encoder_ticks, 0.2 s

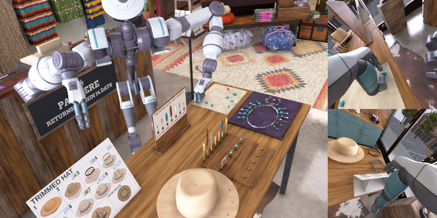R joints 96 59 -46 110 -115 94 -140, 720 -325 388, 0 0 -100, 100 0 0, 119, tips 21 -14 152, 30 130 154, 6 130 155. L joints 95 114 -115 141 78 -27 -30, 278 386 8, -2 3 -100, -65 76 4, 6, tips 24 -39 133, 26 -77 136, 8 -54 92. Torso joints 480. Base. Camera 1797 -195 1067, -81 17 -56, 27 96 -10
3138,2715,1528,3303,736,3115,457,119,21,-14,152,30,130,154,6,130,155,3131,3342,735,3652,2941,1745,1712,6,24,-39,133,26,-77,136,8,-54,92,480,0,0,2048

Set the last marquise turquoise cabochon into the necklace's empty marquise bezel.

3137,2715,1528,3303,736,3115,457,119,21,-14,152,30,130,154,6,130,155,3130,3335,727,3648,2928,1752,1720,0,24,-43,133,27,-72,136,8,-54,92,480,0,0,2048
